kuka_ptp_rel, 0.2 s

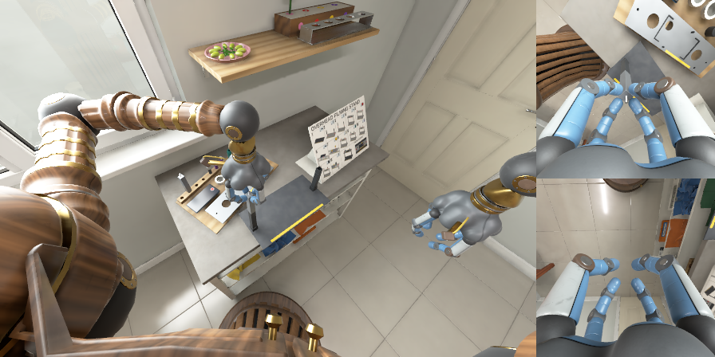R joints 91 84 -89 139 86 -95 47, 426 -410 249, 0 0 -100, 100 2 0, 38, tips 0 -29 179, 28 0 179, 0 29 178, -28 0 179. L joints 50 87 -86 142 90 -95 -37, 434 146 276, 2 1 -100, 62 78 2, 22, tips 0 21 176, 20 0 176, 0 -21 176, -21 0 176. Torso joints 428. Base. Camera 109 14 806, 60 13 -79, 21 -98 0

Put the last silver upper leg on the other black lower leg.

R: GRIP(38.1)
L: PTP_REL {A1 0.12, A2 1.47, A3 3.60, A4 -0.19, A5 3.74, A6 -1.06, A7 -0.11}
L: GRIP(28.3)
L: SET_thumb({thumb_x 0.0, thumb_y 3.6, thumb_z 2.1})
L: SET_index({index_x 3.6, index_y 0.0, index_z 1.6})
L: SET_middle({middle_x 0.0, middle_y -3.5, middle_z 2.1})
L: SET_ring({ring_x -2.2, ring_y 0.0, ring_z 1.7})
